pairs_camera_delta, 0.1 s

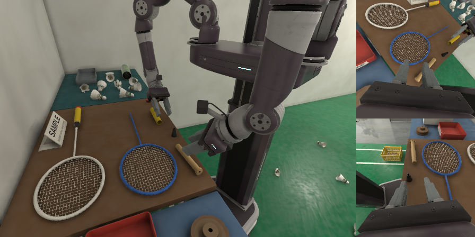R -66 -26 833, 30 90 -32, -85 10 -51, 45. L 36 76 524, -61 37 70, 43 -58 69, 35. Base. Camera 490, 2 -86 -50

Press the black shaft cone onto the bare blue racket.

R: position x=+11 y=+7 z=+2 rotation rx=-1.5 ry=+4.1 rz=-2.1 | L: position x=-44 y=+0 z=+38 rotation rx=-1.6 ry=+7.9 rz=+5.3 | base forward=+0 left=+0 turn_left=+0.0
